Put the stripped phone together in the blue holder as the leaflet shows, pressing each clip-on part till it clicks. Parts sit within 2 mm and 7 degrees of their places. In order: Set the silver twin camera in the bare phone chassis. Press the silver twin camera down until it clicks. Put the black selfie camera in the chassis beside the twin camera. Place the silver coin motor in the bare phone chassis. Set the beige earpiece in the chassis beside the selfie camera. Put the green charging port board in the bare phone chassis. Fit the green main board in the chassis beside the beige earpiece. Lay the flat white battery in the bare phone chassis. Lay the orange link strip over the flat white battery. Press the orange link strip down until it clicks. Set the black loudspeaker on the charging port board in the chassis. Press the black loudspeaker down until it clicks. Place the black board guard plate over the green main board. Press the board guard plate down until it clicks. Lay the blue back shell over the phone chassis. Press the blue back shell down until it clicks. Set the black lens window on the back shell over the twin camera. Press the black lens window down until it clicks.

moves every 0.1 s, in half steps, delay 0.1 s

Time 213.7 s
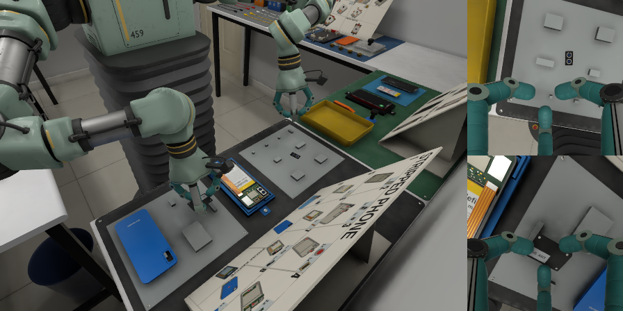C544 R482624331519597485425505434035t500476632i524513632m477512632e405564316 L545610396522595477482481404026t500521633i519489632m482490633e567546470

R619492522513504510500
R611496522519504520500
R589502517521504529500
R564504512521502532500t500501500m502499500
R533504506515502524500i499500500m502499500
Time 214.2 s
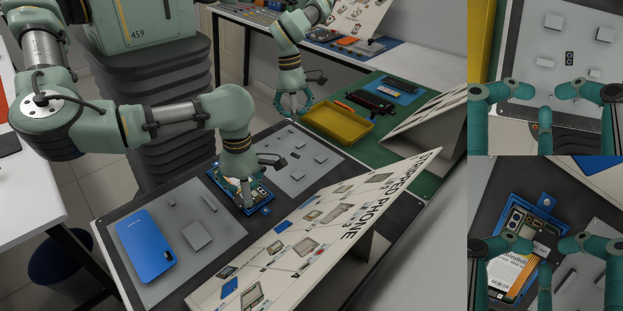C544 R507623336511599493422504437032t500476632i522512631m479512632e432559323 L545610396522595477482481404026t500521633i519489632m482490633e567546470

Rt500501501i498499501m501499501
R498498501t500500501i499500500m501500500
R496496501t500501499i498499499m502499499
Rt500500499i499500500m501500500
R498496501500500500500t500501499i498499499m502499499
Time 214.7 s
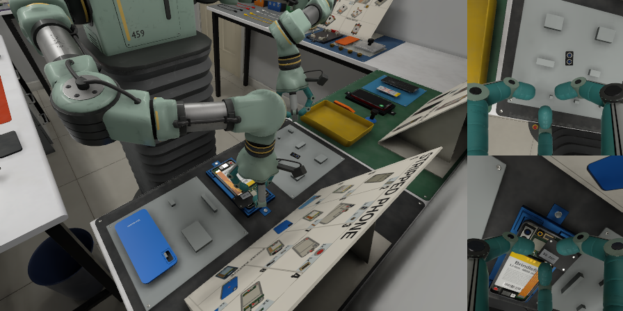C544 R511624337500600500421500438029t500477632i520512631m481511632e441557328 L545610396522595477482481404026t500521633i519489632m482490633e567546470

Rt500501500i498499500
Rt500500501i500500501m500500501
Rt500501500i499499500m501499500
Rt500495501i505502501m494503501
R492498499498502501500t500491501i508504501m491505501
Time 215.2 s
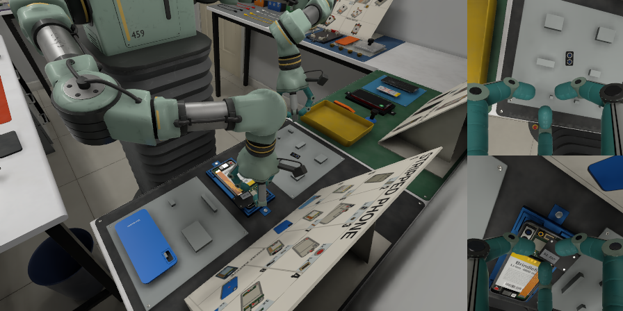C544 R511624337499600500421499438026t500478632i519511632m482510632e442557329 L545610396522595477482481404026t500521633i519489632m482490633e567546470

R486498496497504503500
R479500494495508507500t500496500
R475500492495508507500
R474500493495508507500
R476500493495508507500
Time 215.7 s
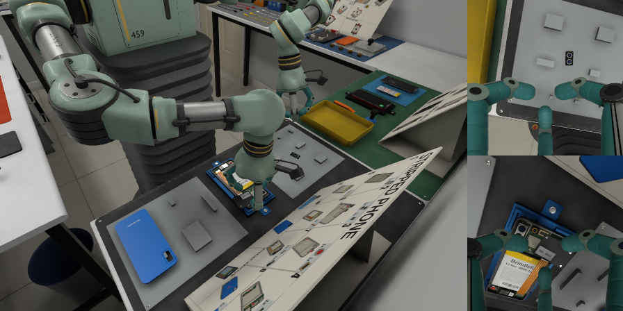C544 R509625336497600498419496441045t500470633i526515633m474515633e441556328 L545610396522595477482481404026t500521633i519489632m482490633e567546470

hold
hold
hold
hold
R492498496507500502500t500498500i501501500m499501500
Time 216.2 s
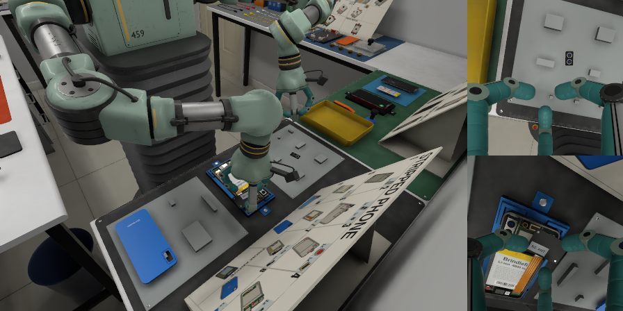C544 R506625335494600496418492444045t500470633i527515633m473515633e440556327 L545610396522595477482481404026t500521633i519489632m482490633e567546470

R488500495513500503500
R488506495
R492510496507500502500
R494512499
R497510500
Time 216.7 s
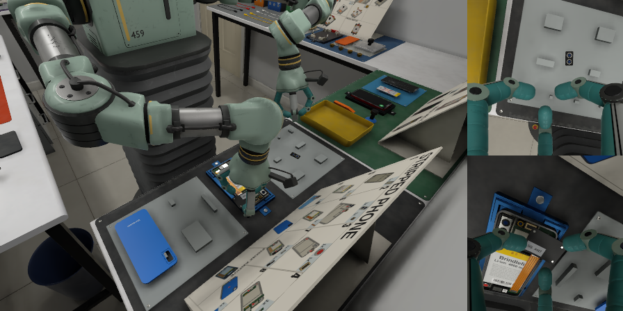C544 R505626334492600501418494444048t500468633i527516633m473516633e440557327 L545610396522595477482481404026t500521633i519489632m482490633e567546470

R497508503
hold
R497502500
hold
hold
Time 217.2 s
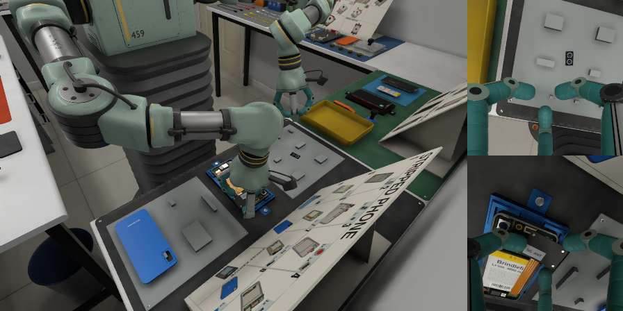C544 R505628334491600502418494444048t500468633i527516633m472516633e440558328 L545610396522595477482481404026t500521633i519489632m482490633e567546470

hold
Rt500504500i497498500m503498500
Rt500507500i494497500m506496500
Rt500502499i497498498m503498498
Rt500504500i497499500m503499500
Rt500503499i498499499m502499499
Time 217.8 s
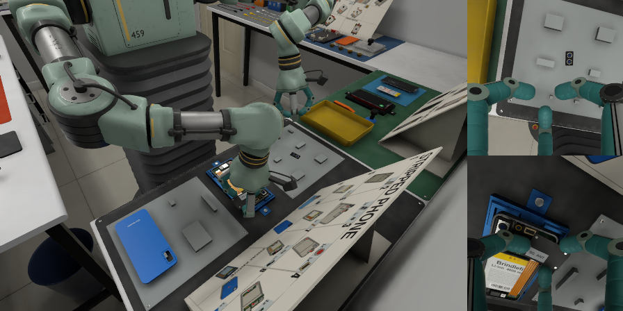C544 R505628334491600502418494444039t500472632i524514632m476513632e440558328 L545610396522595477482481404026t500521633i519489632m482490633e567546470

Ri497498499m503498499
R496498501
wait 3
R496496501
R497492503
R498488501499498498500
R503484503
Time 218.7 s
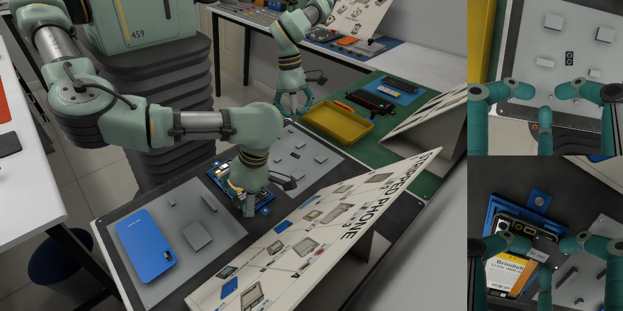C544 R504628334491600502418494444037t500473633i523513632m477513632e440558328 L545610396522595477482481404026t500521633i519489632m482490633e567546470

R509486505499496496500
R516490510499496493500
R520492512498494488500
R521494514498494488500
R518496509500494490500
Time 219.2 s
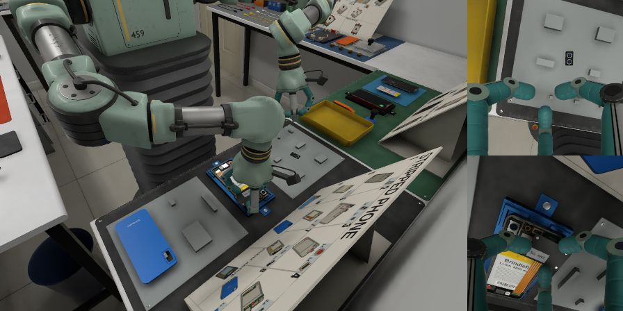C544 R507626335495600501419496441037t500473633i523513632m477513632e440557328 L545610396522595477482481404026t500521633i519489632m482490633e567546470

R514496507499496493500
hold
hold
hold
hold
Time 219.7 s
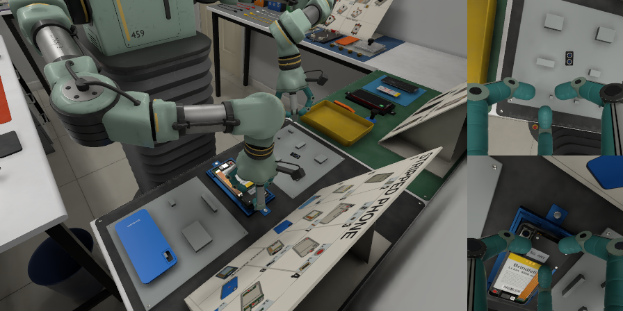C544 R511626337500600500421500439037t500473633i523513632m477513632e441557328 L545610396522595477482481404026t500521633i519489632m482490633e567546470

R496504501500498500500
R496508501
R496510501
R497508503
hold
R496502501
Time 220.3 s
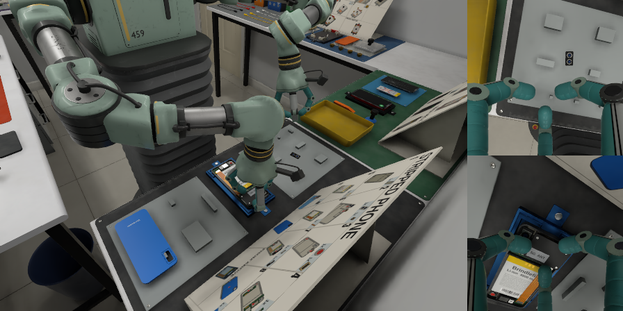C544 R511627337500600500421500439037t500473633i523513632m477513632e441558329 L545610396522595477482481404026t500521633i519489632m482490633e567546470

hold
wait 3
Rt500501500i499500500m501500500
Rt500501500i499500500m501500500
Rt500498500i501501500m499501500
Rt500496500i503501500m497501500
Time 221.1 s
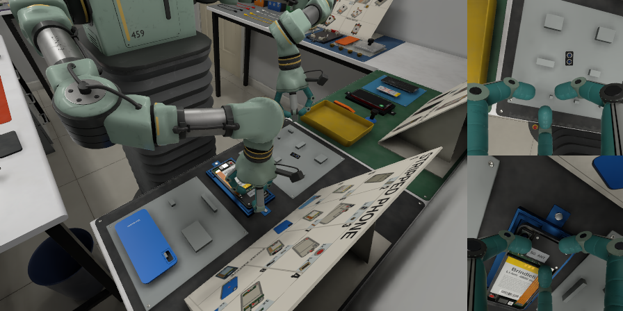C544 R510628337500600500421500439037t500474633i523513632m477513632e441559329 L545610396522595477482481404026t500521633i519489632m482490633e567546470

Ri503502500m497502500
hold
Rt500499500m498501500
Ri501501500
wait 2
R498492501
R500486500500500497500
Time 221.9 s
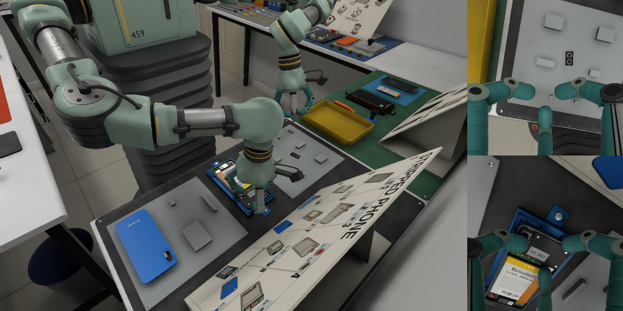C544 R510628337500600500421500439045t500469633i527516632m473515632e441559329 L545610396522595477482481404026t500521633i519489632m482490633e567546470

R509484495497500490500
R520486486493500482500
R527488483491500479500
R529492482492500478500
R520500486495500484500
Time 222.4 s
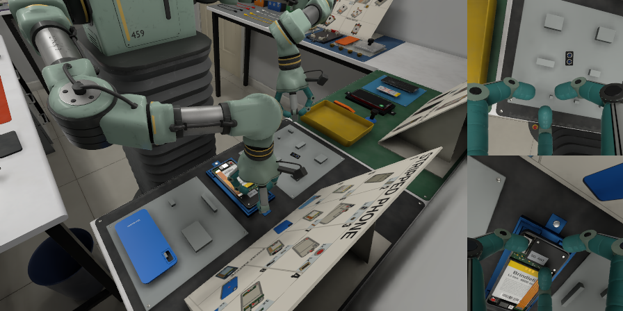C544 R514626335507600497421504438046t500469633i527516632m473515632e440559328 L545610396522595477482481404026t500521633i519489632m482490633e567546470

R509512492
R500518497
R496522501499500498500
R494520502
R496522501m499501503
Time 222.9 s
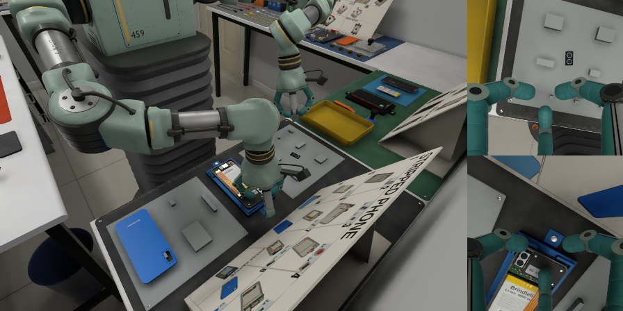C544 R517628333514599495422508438045t500469633i527516632m474515630e439561328 L545610396522595477482481404026t500521633i519489632m482490633e567546470

Rm497502504
Rm496502506
R499506498m495503507
R499494498m495503508e498506501
R499482498m494503508
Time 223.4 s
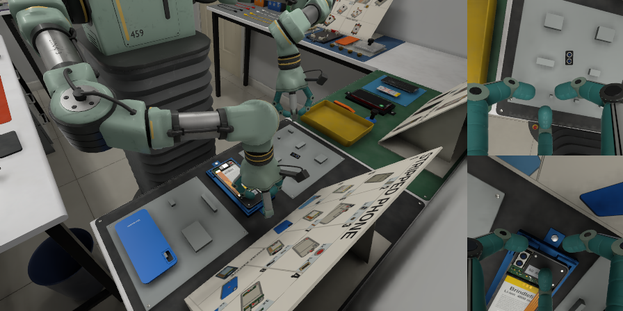C544 R517628333514599495422508438044t500469633i527516632m476514629e439561328 L545610396522595477482481404026t500521633i519489632m482490633e567546470

R497476500
R497478500m495503504
Rm498501501
Rm502499497
Rm503498496
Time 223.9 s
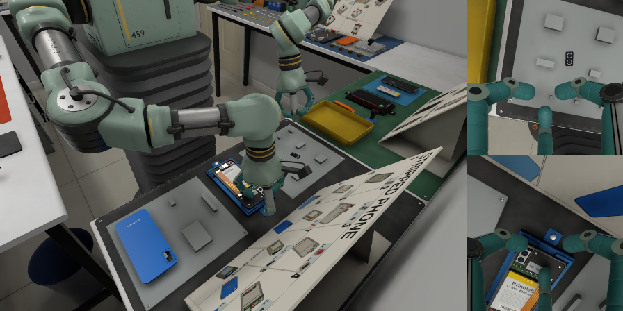C544 R517625333514599494422508438048t500469633i527516632m470517637e439560327 L545610396522595477482481404026t500521633i519489632m482490633e567546470

hold
hold
R490486498497504497500t500496505i509505511m492505510
R479474494496510493500t500485513i515508514m485509514
R465466485497522490500t500478512i521512511m479512511
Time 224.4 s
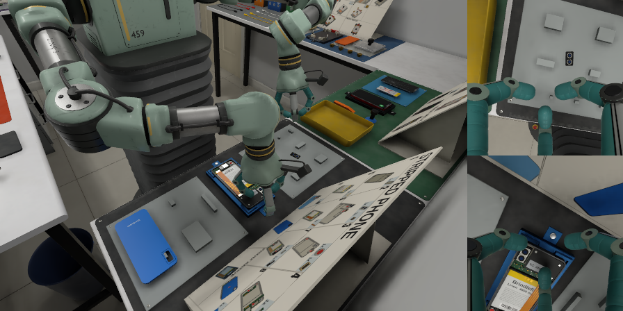C544 R517624333515599493421508439056t500466636i532519639m468518639e438560327 L545610396522595477482481404026t500521633i519489632m482490633e567546470

R451464478498532488500t500480507
R442470473500540487500m492505501
R436478469500544487500
R433488469501544489500t500497500
R435492468501544489500t500498500
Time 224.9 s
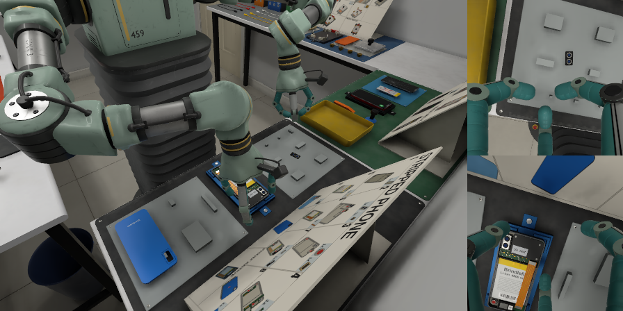C544 R506618327522597487409515461098t500443647i550529647m450529647e426559321 L545610396522595477482481404026t500521633i519489632m482490633e567546470

R435494468501544489500t500499500e434504479
R435496468501544489500e435500481
R435496468504544489500e436504485
R436496469505544491500
R435498468506544492500
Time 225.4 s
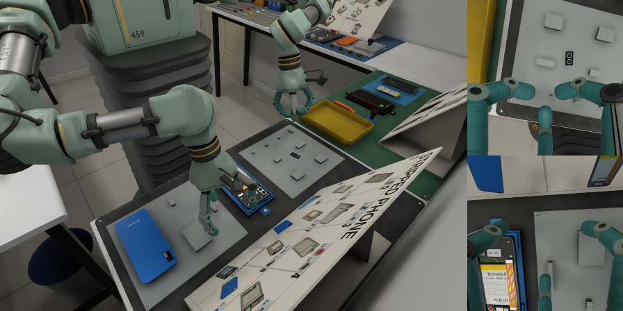C544 R493617320524595481403523493099t500442647i550529647m450529647e411560316 L545610396522595477482481404026t500521633i519489632m482490633e567546470

R435500468506544495500
R435502468509544498500
R438504468512544498500
R438506468514544501500
R438506468515544503500
